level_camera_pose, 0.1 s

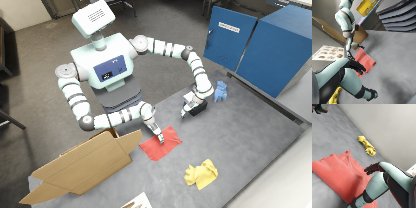R -55 869 422, 0 100 -1, 56 0 -83, 81, tips 12 -11 103, 18 89 104, 3 90 105. L 134 822 541, 0 100 -1, 84 1 54, 55, tips 13 -5 105, 18 -73 106, 3 -73 105. Base. Camera 925, -6 79 61, 100 7 0
R486717356500600499556500417081t500500500i500500500m500500500 L533705385500600499584501554055t500500500i500500500m500500500 B500500500

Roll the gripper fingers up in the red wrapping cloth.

R486719355
